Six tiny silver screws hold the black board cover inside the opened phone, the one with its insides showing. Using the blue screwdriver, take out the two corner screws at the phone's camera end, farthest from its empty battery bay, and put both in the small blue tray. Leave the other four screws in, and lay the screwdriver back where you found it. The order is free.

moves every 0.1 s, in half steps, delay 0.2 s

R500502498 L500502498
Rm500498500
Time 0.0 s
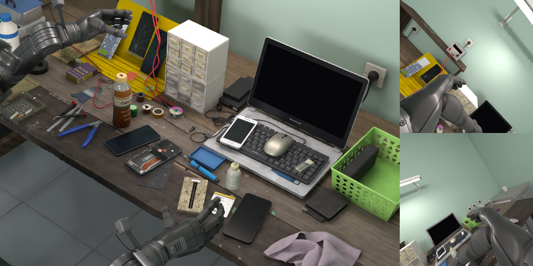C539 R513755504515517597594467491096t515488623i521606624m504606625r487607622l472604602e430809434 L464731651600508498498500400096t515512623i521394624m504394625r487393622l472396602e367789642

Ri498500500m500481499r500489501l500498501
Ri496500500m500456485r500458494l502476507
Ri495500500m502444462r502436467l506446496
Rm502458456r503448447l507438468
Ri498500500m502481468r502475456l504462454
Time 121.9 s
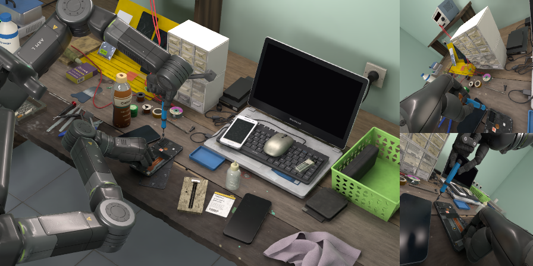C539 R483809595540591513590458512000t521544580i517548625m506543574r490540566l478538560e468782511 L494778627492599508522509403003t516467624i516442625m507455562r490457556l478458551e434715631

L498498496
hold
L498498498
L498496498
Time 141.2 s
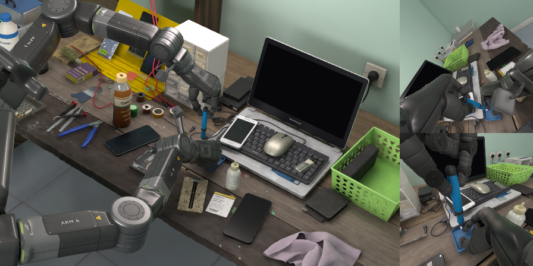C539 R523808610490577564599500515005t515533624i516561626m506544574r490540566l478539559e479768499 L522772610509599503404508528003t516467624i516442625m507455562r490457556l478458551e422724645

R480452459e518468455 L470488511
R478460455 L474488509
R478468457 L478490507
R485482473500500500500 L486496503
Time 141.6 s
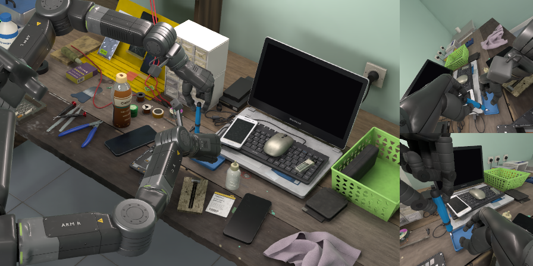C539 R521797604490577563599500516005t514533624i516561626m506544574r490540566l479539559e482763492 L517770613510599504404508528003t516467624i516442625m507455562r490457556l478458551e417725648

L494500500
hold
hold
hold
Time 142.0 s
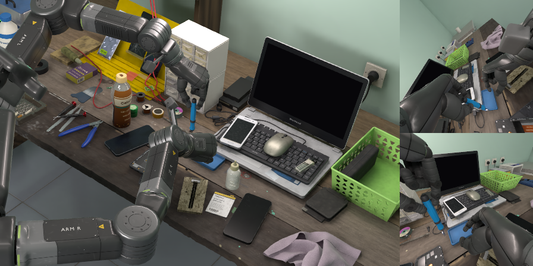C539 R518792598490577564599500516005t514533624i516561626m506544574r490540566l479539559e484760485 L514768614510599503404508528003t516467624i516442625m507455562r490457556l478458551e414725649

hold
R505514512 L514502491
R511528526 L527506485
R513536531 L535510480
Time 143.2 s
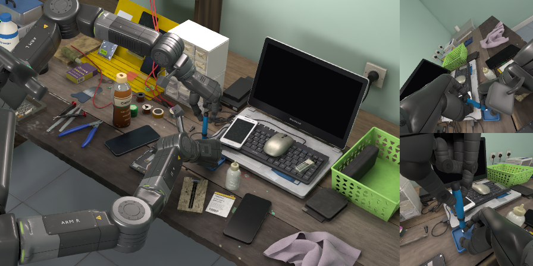C539 R523807610490577563599500516005t514533624i516561626m506544574r490540566l479539559e479767499 L523777610509600503404508528003t516467624i516442625m507455562r490457556l478458551e423725645

hold
hold
L498502498
L498504500
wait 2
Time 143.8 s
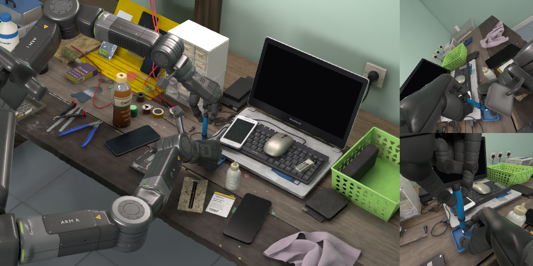C539 R523807610490577563599500516005t514533624i516561626m506544574r490540566l479539559e479768499 L523777610509599503404508528003t516467624i516442625m507455562r490457556l478458551e423725645

hold
Rt500503501i500495500
hold
Rt500504500i500494500
Rt501506500i501494500 Lt503487496
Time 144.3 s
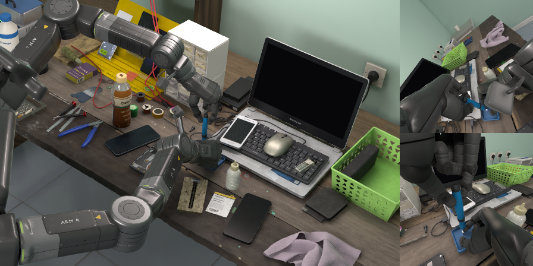C539 R523807610490577563599500516003t514534624i516559626m506544574r490540566l479539559e479768499 L523778611509599503404508528003t516467624i516442625m507455562r490457556l478458551e423726645

Ri501495500
Rt500505500
Rt501503498i501494498
Rt501507497i501490497m500500497r500500498l500500498
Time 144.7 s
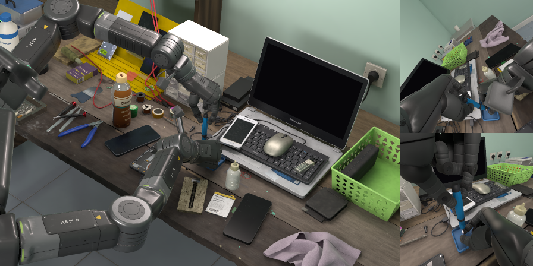C539 R523807610490577563599500516000t515538625i516555626m506544574r490540566l479539559e479768499 L523778611509599503404508528003t517467624i516442625m507455562r490457556l478458551e423726645

Rt502510496i502487495r500500497
Ri502489496m500500497l501500497
Rt503511496m500500497r500500497
Rt501504499i501496499m500500497r500500497l501500498
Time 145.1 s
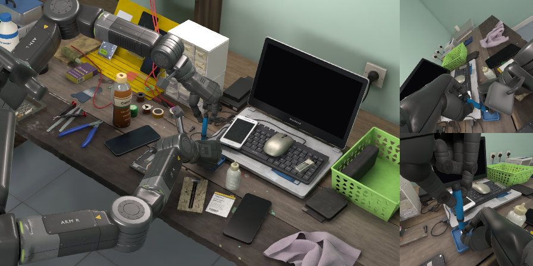C539 R523808610490577563599500516000t515541623i517548624m506544572r490540564l479539558e479768499 L523778611509599503404508528003t517467624i516442626m507455562r490457556l478458551e423726645

Rt501502499i500497499m500500497l500500498
Rt501503499i500495498m500500497r500500497l500500498
Rt501505499i500494498m500500497r500501498l500501498
Rt502510498i501493498m500500497r500501498 Lt501487496
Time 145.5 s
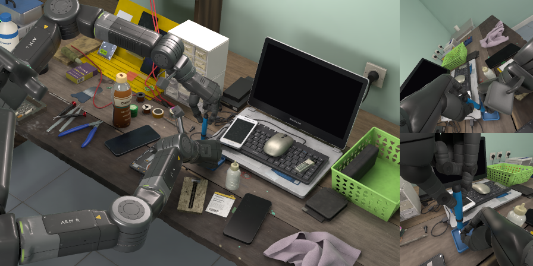C539 R523807610490577563599500516000t514539624i517549625m506544568r490540561l479540555e479768499 L523778611509600504404508528003t517467624i516442626m507455562r490457556l478458551e423726645

Rt502512497i501492497m500500497r500501498l500501498
Rt503512497m500501498
Rt502512496i502488495m500501498r499501498l500501498
Rt503512496
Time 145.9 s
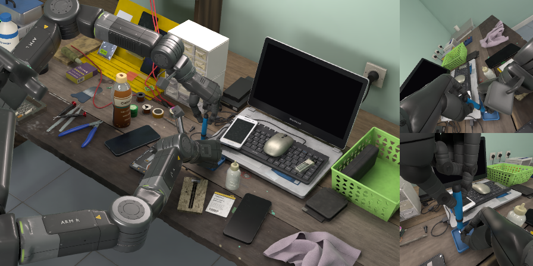C539 R523807610490577563599500516000t513540624i517550625m506544565r490541559l479541553e479768499 L523778611509600504404508528003t517467624i516442626m507455562r490457556l478458551e423726645

Rt502506497i501494497m500499502r500500501l500500501
Rt502498499i500504500m500500506r500499504l501497503
Rt502492500i499511501m500498508r500497505l500499504
Rt501491501i499511501m500499508r500499507l500499503
Rl500500502
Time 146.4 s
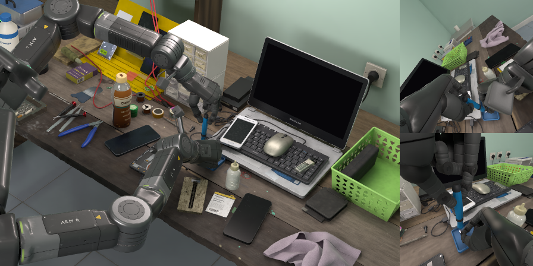C539 R523807610490577563599500516000t514540623i517552625m506544567r490541560l479540554e479768499 L523778611509599504404508528003t517467624i516442626m507455562r490457556l478458551e423726645

Rt500497500l500500502
Rm500500501
Rt501501500l500500502
hold
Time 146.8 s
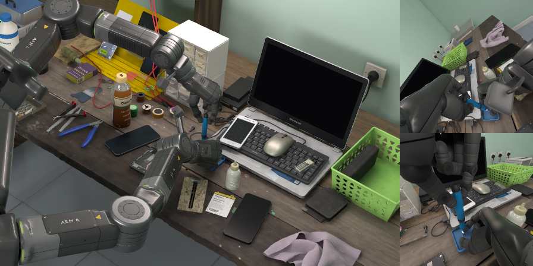C539 R523807610490577563599500516006t514532624i516562626m506543574r490540566l478540557e479768499 L523778611509599503404508528003t517467624i516442626m507455562r490457556l478458551e423726645

Rl500500502
L498498498
Rl501500501 L498494498
L498492496
L498492496
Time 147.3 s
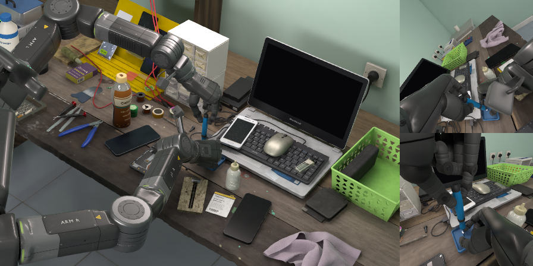C539 R523807610490577563599500516005t515533624i516562626m506543574r490540566l478540559e479768499 L523778611509599503404508528003t517467624i516442626m507455562r490457556l478458551e423726645

L498496496
Lt500487496
hold
hold
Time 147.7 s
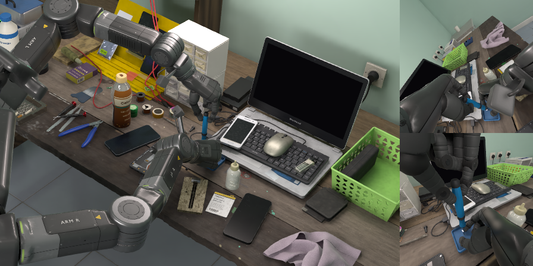C539 R523807610490577563599500516005t515533624i516562626m506543574r490540566l479540559e479768499 L523776611510599503404508528003t517467624i516442626m507455562r490457556l478458551e423725645

hold
hold
Rt500502500i500497500 L498500496
Rt500504500i500495500
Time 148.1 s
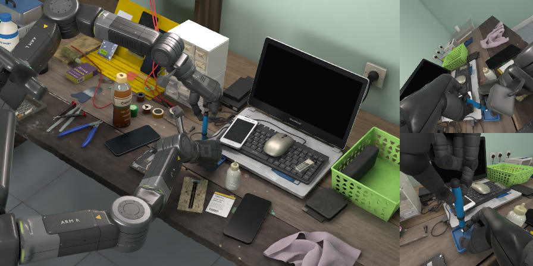C539 R523807610490577563599500516005t515533624i516562626m506543574r490540566l479540559e479768499 L523776610509599503404508528003t516467624i516442626m507455562r490457556l478458551e423725645

Rt500504500i500494500 L500500496
Rt500504500i501494500 L500500496
Rt500504500i501494499
Rt500504500
Rt499504500
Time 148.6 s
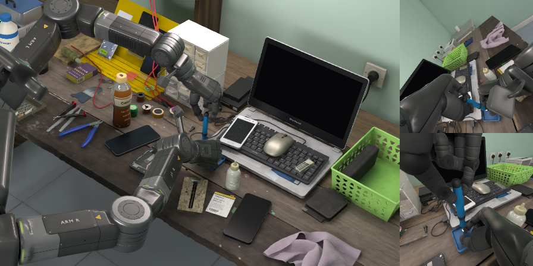C539 R523807610490577563599500516000t515537624i516556626m506543574r490540566l479540559e479768499 L523776610509599503404508528003t516467624i516442626m507455562r490457556l478458551e423725645

Rt500502499
Rt501505498i501493498m500500499r500500499l500500499
Rt502509496i502489496m500500497r500500497l500500497
Rt501509497i502489496
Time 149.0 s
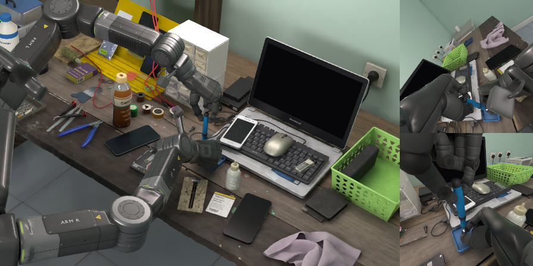C539 R523807610490577563599500516000t515539625i517553626m506543574r490540566l479540559e479768499 L523776610509599503404508528003t516467624i516442626m507455562r490457556l478458551e423725645

Rt501509497m500500497r500500497 L498498498
R498500498i501493497m500500497r500500497l501501498 L498498498
R498502498m500500497l501501498 L498496498
Rm500500497r500500497l501501498 L498494498
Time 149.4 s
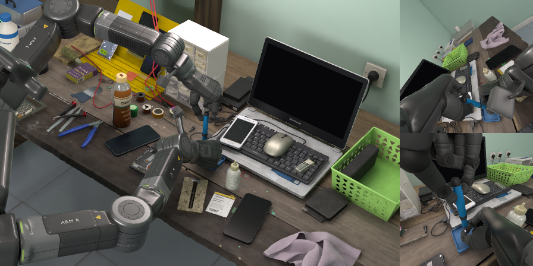C539 R523808610490577563599500516000t516542623i518548624m506543571r490540563l479540557e479768499 L523776610510599503404508528003t516467624i516442626m507455562r490457556l478458551e423725645

R498504496m500500497r500500497l500500498 L498492496
Ri501493497m500500497l500500498 L498490496
R498504496m500500497r500501497l500500498 L498488498
Rm500500497l500501498 L498488498
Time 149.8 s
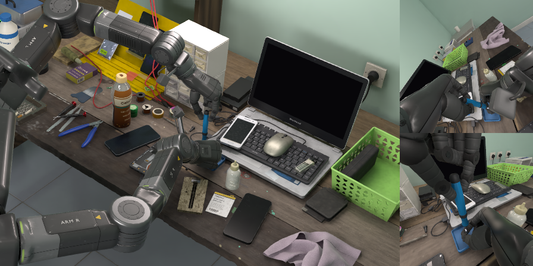C539 R523808610490577563599500516000t513543623i518547624m506543567r490540560l479541554e479768499 L523775610509599503404508528003t516467624i516442625m507455562r490457556l478458551e423724645

R498502498m500501498 L498492498
Rr499501499
Rm500501499r499502499
Rm500501499
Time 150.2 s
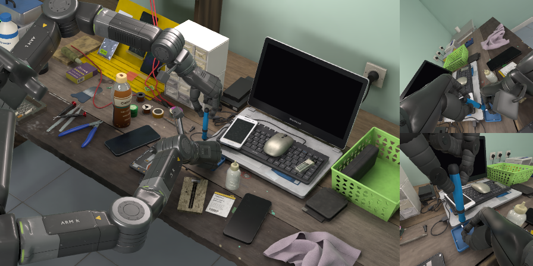C539 R523808610490577563599500516000t511543623i517548624m506544564r490541557l479541552e479768499 L523772610509599503404508528003t515467624i516442626m507455562r490457556l478458551e423724645

R498500494 L496498498t502484495i502517493
R495488478t505504499i501496499m500500502r500500502l500499501 L486492505500508500500t503479492i504522490
R494474462500500498500t504495500i499506500m500499506r500499503l501498503 L478484511500518500500t503478492i504523490
R488468463494502492500t504490501i499512501m500497509r500498508l501498507 L478486511500526498500t503477492
R479474471487504489500i499512501m500499509r500499505 L480494509500534500500
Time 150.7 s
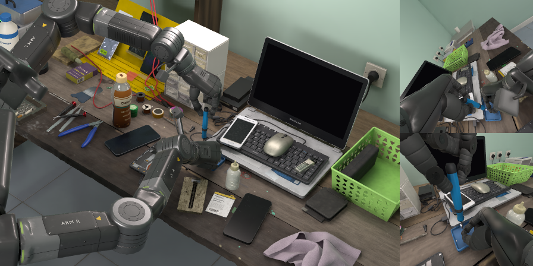C539 R523808608490577563599500516000t511542623i517549625m506545563r490542556l478541551e479768497 L522772611509600503405508530003t516467624i516443625m507455562r490457556l478458551e422724645

R469480479483504485500i499509501 L482498507500536500500t503477491
R465484480481504483500m500500502r500500502l500500502 L484500507500536500500
R459486482481504483500i499501500m500500501r500500502e500464508 L482502505500538500500i502524489
R455488484481506483500r500500502e497466514 L478504505500538500500
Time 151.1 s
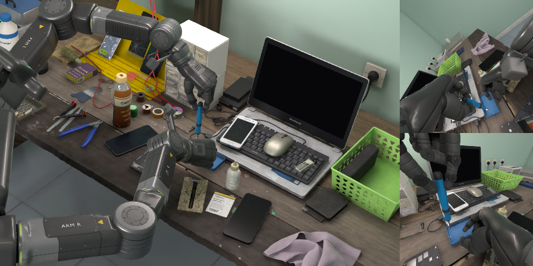C539 R519802602498582558599493514004t514533624i517561626m506543573r490541563l479539558e482763492 L518770613510599501414508551002t516466624i518443626m507455562r490457556l478458551e419729648

R455488488481506483500r500500502e495482520 L476504507500538500500
R460492492479506483500t500501500e493498524 L476506507500536500500
R462494492479504483500e491498528 L478508507500536500500
R462492492481504483500e489498529 L480506505500538500500
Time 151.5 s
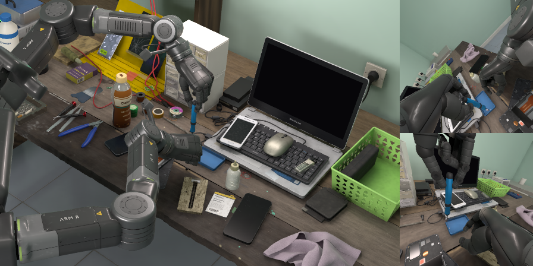C539 R511799598511588546598482511005t515532624i516562626m506543574r490541565l479539559e482758493 L514770615510599498432509572002t516466624i518443626m507455562r490457556l478458551e419733650

R457490490481506483500e487502531 L480506503500538500500
R453494490481506483500e485500533 L482508503500536500500t504478492i502524489
R454498492481506483500e484502535 L486508503500536502500
R456502492481506483500e482510537 L488506503500536502500
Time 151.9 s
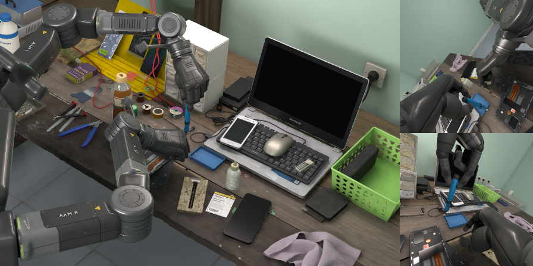C539 R504797596524592532595471511004t515533624i516562626m506543574r490541566l479539559e480758499 L510771616510599495454509588002t516466624i518443626m507455562r490457556l478458551e421736650

R458512494481504485500e482512537 L490508502502536500500
R460516496483504487500e480516537 L492508500502536500500
R462524498490504490500e481534527 L494508500500536500500
R464532500e485546517 L494508498500536500500
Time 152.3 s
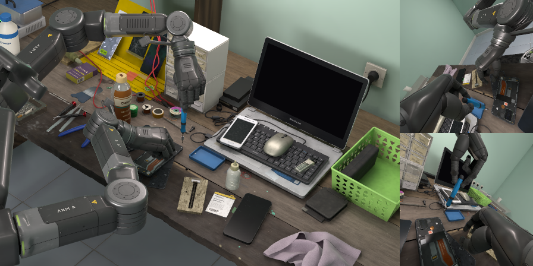C539 R495798594536591518591461512004t515533624i516562626m506543574r490541566l479539559e477760506 L508773617508599493479509597003t516466624i516443625m507455562r490457556l478458551e426737647

R468532499500500500500e488542511 L496514498500538500500
R476524499e490532506 L498518498502534502500
R486512499 L498512498502522502500
L498504496500508500500
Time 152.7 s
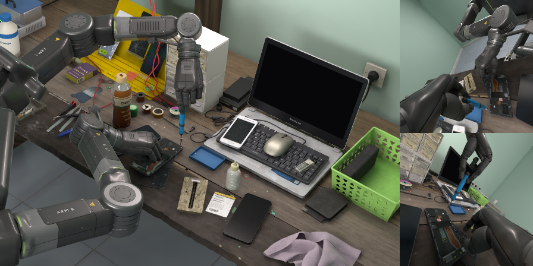C539 R487803594540591514590458512004t515533624i516562626m506543574r490541566l479539559e473768510 L507775618506599491506509599003t516467624i516443625m507455562r490457556l478458551e433739643

hold
hold
R500502498
hold
